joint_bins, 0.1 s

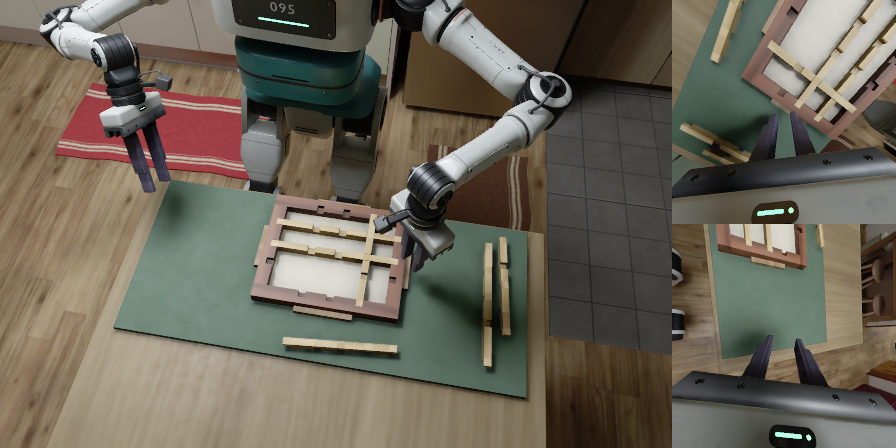R joints 31 58 -25 137 -117 87 -28, 426 -206 153, 46 27 -85, 89 -16 43, 40. L joints 69 61 -69 102 -99 94 -4, 451 331 88, -1 0 -100, -68 -73 1, 24. Torso joints 336. Base. Camera 1028 302 1132, -51 -11 -85, -22 97 0

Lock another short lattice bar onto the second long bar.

128 128 128 128 128 128 128 79 126 135 130 122 129 126 135 47 128 128 128 128
